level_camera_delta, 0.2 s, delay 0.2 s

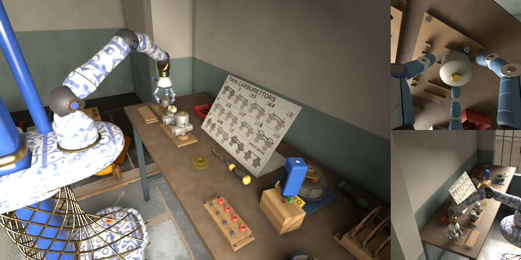R -176 523 1212, 0 100 -1, 89 0 46, 76, tips 0 -46 146, 40 23 147, -40 23 147. Base. Camera 1410, 1 52 85, 100 -2 0

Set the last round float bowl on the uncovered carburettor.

R501512499500500500499i500500500m500500500 B500500500
